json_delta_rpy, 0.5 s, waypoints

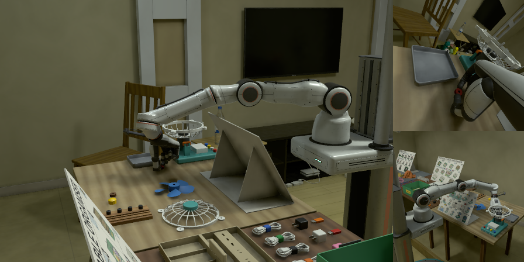R 719 -289 -2, -3 -5 -100, -65 -76 6, 7, tips 24 45 154, 25 84 156, 9 61 97, -14 57 87, -30 57 78. Base. Camera 1097 1403 631, -29 -92 -26, -95 31 -1

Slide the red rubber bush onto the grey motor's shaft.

{"arm": {"position": {"x": -0.2, "y": 0.1, "z": 19.3}, "rotation": {"roll": 0.3, "pitch": -0.1, "yaw": 0.1}, "grip": 0.00, "thumb": {"thumb_x": 0.0, "thumb_y": 2.4, "thumb_z": -0.5}, "index": {"index_x": 0.2, "index_y": -3.4, "index_z": -1.4}, "middle": {"middle_x": 0.0, "middle_y": 1.2, "middle_z": -5.4}, "ring": {"ring_x": -0.9, "ring_y": 2.7, "ring_z": -4.3}, "little": {"little_x": 0.0, "little_y": 1.0, "little_z": -3.0}}, "base": {"forward": 0.2, "left": 0.1, "turn_left": 0.0}}
